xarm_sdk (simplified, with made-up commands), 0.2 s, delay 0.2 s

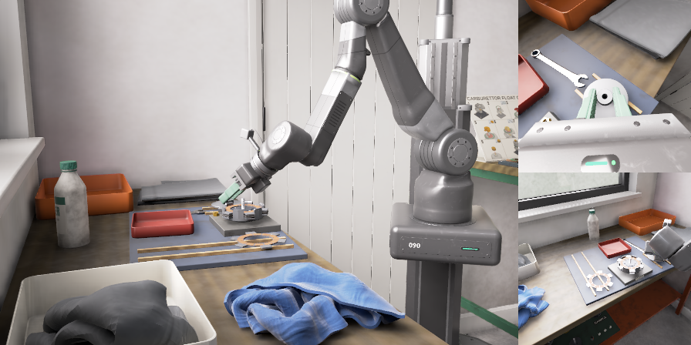R 266 -522 47, -19 -73 -66, -97 25 0, 27. Camera 1455 -118 312, -95 -26 -16, -26 97 -1
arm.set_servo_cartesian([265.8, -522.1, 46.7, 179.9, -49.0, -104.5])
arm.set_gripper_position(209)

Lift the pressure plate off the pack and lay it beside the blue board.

arm.set_servo_cartesian([266.0, -521.9, 41.5, 179.9, -49.1, -104.5])
arm.set_gripper_position(4)
